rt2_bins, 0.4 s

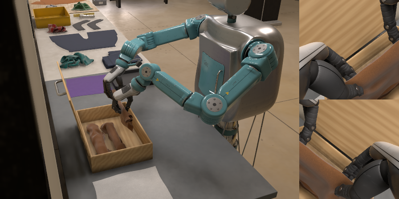R 577 -69 1045, -1 20 -98, 99 12 2, 12, tips 17 27 125, 22 54 126, 9 54 127. L 576 53 1043, 0 -21 -98, -100 9 -2, 12, tips 17 -28 125, 21 -55 126, 9 -55 126. Base. Camera 874 1184 1736, -31 -82 -48, -94 35 0

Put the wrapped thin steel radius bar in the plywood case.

0 144 127 110 128 128 128 255 128 128 128 128 128 128 128 128 128 144 127 110 128 128 128 255 128 128 128 128 128 128 128 128 128 128 128 128
